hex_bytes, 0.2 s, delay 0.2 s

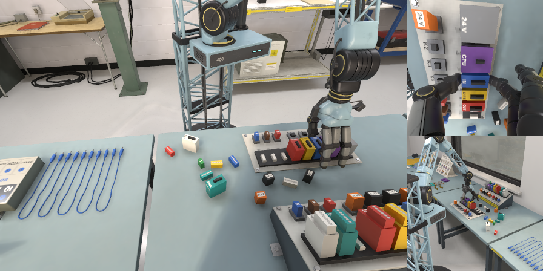R 387 515 507, 0 100 -4, 9 -4 -99, 52, tips 0 -39 175, 30 94 177, 0 36 177, -30 94 176. Camera 585, -2 68 73, 100 3 0

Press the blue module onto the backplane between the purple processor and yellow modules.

8028037CB800800800A2A8007EB80280080080080080E7F880080C7FA
